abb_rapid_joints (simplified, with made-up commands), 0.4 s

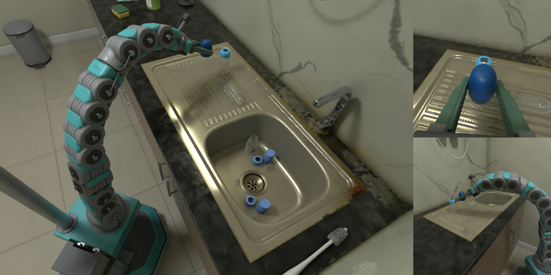R joints 22 5 -4 12 -10 20 -159, 656 -252 335, 68 -50 -53, -60 -80 -1, 45. Torso joints 197. Camera -166 -493 904, 57 15 -81, 30 -95 4
MoveAbsJ [22.5,4.7,-4.0,12.3,-10.3,20.4,-159.4], v10, fine, tool0;
g_MoveTo 45.1;
Set_torso [197.0];

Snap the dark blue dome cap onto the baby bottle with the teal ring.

MoveAbsJ [22.7,6.2,-3.5,10.7,-10.9,21.1,-160.4], v80, fine, tool0;
g_MoveTo 39.1;
